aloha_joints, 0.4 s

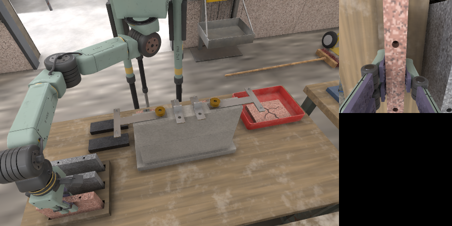R joints 44 98 -89 61 -84 95 -88, 861 -144 96, 0 0 -100, -96 -26 0, 20. Torso joints 598. Base. Camera 1032 190 711, -66 -8 -75, -8 100 -4
[0.759, 1.710, -1.550, 1.062, -1.458, 1.656, -1.527, 0.16, 0.598, 0.000, 0.000, 0.000]

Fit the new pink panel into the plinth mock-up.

[0.734, 1.789, -1.511, 0.997, -1.417, 1.736, -1.554, 0.02, 0.599, 0.000, 0.000, 0.000]
